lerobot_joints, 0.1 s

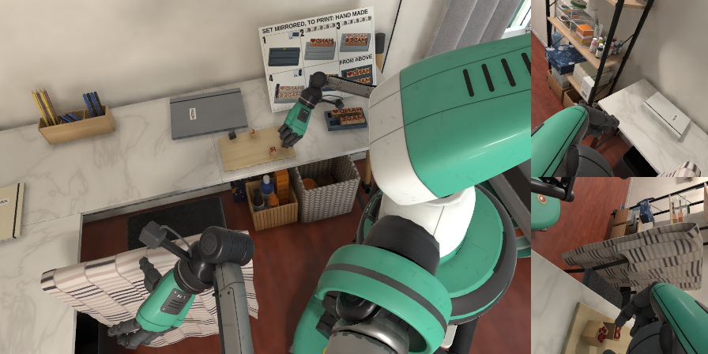R joints 18 53 -11 96 97 -74 -117, 487 -277 58, 52 20 -83, -38 93 -1, 17, tips 15 24 124, 15 69 125, 6 43 74, -10 40 66, -21 39 59. L joints 49 100 -16 144 -118 104 -13, 411 394 378, 80 6 -60, 24 -95 22, 96, tips 15 12 123, 21 -106 124, 4 -106 125, -13 -107 122, -28 -104 102. Torso joints 230. Base. Camera 91 424 981, 33 -47 -81, -86 -51 -5
{"right_j1.pos": 18.0, "right_j2.pos": 52.6, "right_j3.pos": -11.2, "right_j4.pos": 95.6, "right_j5.pos": 97.5, "right_j6.pos": -74.2, "right_j7.pos": -117.2, "right_grip.pos": 18, "right_thumb_x.pos": 15.1, "right_thumb_y.pos": 24.2, "right_thumb_z.pos": 124.5, "right_index_x.pos": 15.4, "right_index_y.pos": 69.2, "right_index_z.pos": 125.0, "right_middle_x.pos": 6.3, "right_middle_y.pos": 43.2, "right_middle_z.pos": 73.6, "right_ring_x.pos": -9.7, "right_ring_y.pos": 40.3, "right_ring_z.pos": 65.7, "right_little_x.pos": -21.4, "right_little_y.pos": 39.2, "right_little_z.pos": 59.5, "left_j1.pos": 48.6, "left_j2.pos": 100.3, "left_j3.pos": -16.2, "left_j4.pos": 143.5, "left_j5.pos": -118.5, "left_j6.pos": 103.8, "left_j7.pos": -12.9, "left_grip.pos": 100, "left_thumb_x.pos": 15.0, "left_thumb_y.pos": 12.0, "left_thumb_z.pos": 123.1, "left_index_x.pos": 21.1, "left_index_y.pos": -105.6, "left_index_z.pos": 124.2, "left_middle_x.pos": 4.0, "left_middle_y.pos": -106.2, "left_middle_z.pos": 125.3, "left_ring_x.pos": -12.6, "left_ring_y.pos": -106.9, "left_ring_z.pos": 121.5, "left_little_x.pos": -28.1, "left_little_y.pos": -104.4, "left_little_z.pos": 102.2, "t1.pos": 229.9, "forward.pos": 0.0, "left.pos": 0.0, "turn_left.pos": 0.0}

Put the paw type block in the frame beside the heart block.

{"right_j1.pos": 17.7, "right_j2.pos": 52.5, "right_j3.pos": -11.2, "right_j4.pos": 95.7, "right_j5.pos": 97.4, "right_j6.pos": -73.9, "right_j7.pos": -117.4, "right_grip.pos": 18, "right_thumb_x.pos": 15.2, "right_thumb_y.pos": 24.1, "right_thumb_z.pos": 124.5, "right_index_x.pos": 15.3, "right_index_y.pos": 68.4, "right_index_z.pos": 125.3, "right_middle_x.pos": 6.3, "right_middle_y.pos": 43.4, "right_middle_z.pos": 73.7, "right_ring_x.pos": -9.8, "right_ring_y.pos": 40.4, "right_ring_z.pos": 65.7, "right_little_x.pos": -21.0, "right_little_y.pos": 39.0, "right_little_z.pos": 59.5, "left_j1.pos": 48.6, "left_j2.pos": 100.3, "left_j3.pos": -16.2, "left_j4.pos": 143.5, "left_j5.pos": -118.5, "left_j6.pos": 103.8, "left_j7.pos": -12.9, "left_grip.pos": 100, "left_thumb_x.pos": 15.0, "left_thumb_y.pos": 11.9, "left_thumb_z.pos": 123.1, "left_index_x.pos": 21.1, "left_index_y.pos": -105.6, "left_index_z.pos": 124.2, "left_middle_x.pos": 4.0, "left_middle_y.pos": -106.2, "left_middle_z.pos": 125.3, "left_ring_x.pos": -12.6, "left_ring_y.pos": -106.9, "left_ring_z.pos": 121.5, "left_little_x.pos": -28.1, "left_little_y.pos": -104.4, "left_little_z.pos": 102.2, "t1.pos": 229.9, "forward.pos": 0.0, "left.pos": 0.1, "turn_left.pos": 0.0}
